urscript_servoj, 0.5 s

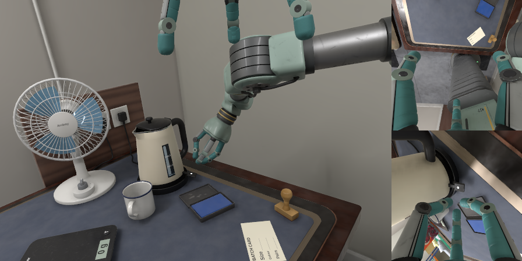R joints 87 5 116 83 101 91 -98, 584 -481 93, 58 13 -80, -72 54 -43, 17, tips 0 -17 147, 14 8 147, -14 8 147. L joints 123 -2 -88 71 -104 126 -58, 447 -72 462, 0 0 -100, 0 -100 0, 142, tips 0 82 147, 71 -41 147, -71 -41 147. Torso joints 372. Camera 439 252 462, 19 -92 -34, -98 -16 -11
servoj([1.5154, 0.0812, 2.0264, 1.4506, 1.7561, 1.5892, -1.7097]) # right
rq_move(225) # right
set_thumb([0.000, -0.017, 0.147]) # right
set_index([0.014, 0.008, 0.147]) # right
set_middle([-0.014, 0.008, 0.147]) # right
servoj([2.1416, -0.0362, -1.5368, 1.2397, -1.8107, 2.1954, -1.0106]) # left
rq_move(0) # left
set_thumb([0.000, 0.082, 0.147]) # left
set_index([0.071, -0.041, 0.147]) # left
set_middle([-0.071, -0.041, 0.147]) # left
set_torso([0.372])

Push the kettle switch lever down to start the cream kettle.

servoj([1.6810, 0.0755, 2.0326, 1.7574, 1.5859, 1.7337, -1.9746]) # right
rq_move(51) # right
set_thumb([0.000, -0.069, 0.146]) # right
set_index([0.059, 0.035, 0.146]) # right
set_middle([-0.060, 0.035, 0.146]) # right
servoj([2.1402, -0.0360, -1.5370, 1.2404, -1.8111, 2.1943, -1.0097]) # left
